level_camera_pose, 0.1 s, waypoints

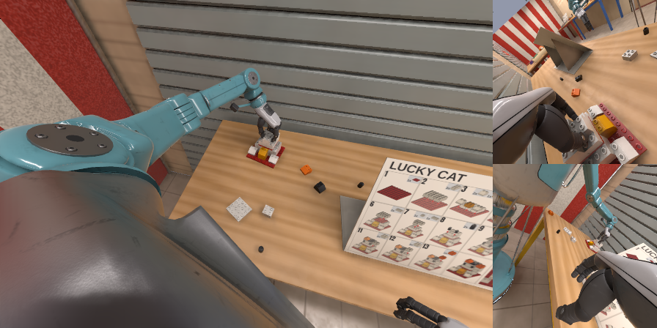R 355 507 -45, -10 98 14, -57 -17 81, 60, tips 15 10 125, 21 84 126, 4 85 125. L 86 496 520, 0 100 0, -87 0 49, 15, tips 15 -26 124, 15 -66 125, 6 -45 63. Base. Head 45 52. Camera 587, 0 79 62, 100 0 0
R589627239490598514443483581060t500500500i500500500m500500500 L521624380500600500413500549015t500500500i500500500m500500500 B500500500 E500500

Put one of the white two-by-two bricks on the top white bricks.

Ri500501500 L522625380500600500413500549001t501487497i502513497 B500499500 E498500
